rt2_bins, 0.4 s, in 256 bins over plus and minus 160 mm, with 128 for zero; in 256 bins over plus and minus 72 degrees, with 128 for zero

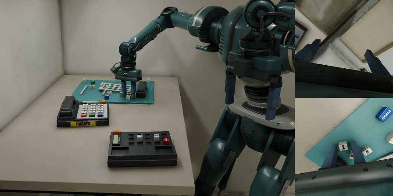R 281 -472 27, -1 1 -100, 50 -87 -1, 34. L 397 309 238, 0 0 -100, 0 100 0, 110. Base. Camera 980 802 497, -50 -80 -32, -85 53 1

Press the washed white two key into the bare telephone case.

0 128 128 128 128 128 128 255 128 128 128 128 128 128 0 128 128 128
